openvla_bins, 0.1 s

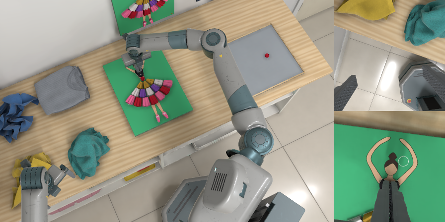R -139 -207 1812, -1 30 95, 91 -39 13, 3. L -397 294 1362, 1 34 94, 59 -76 27, 128. Base. Camera 2479, -1 -34 -94

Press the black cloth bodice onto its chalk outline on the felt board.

136 124 121 128 128 128 63 128 128 128 128 128 128 255 128 128 128
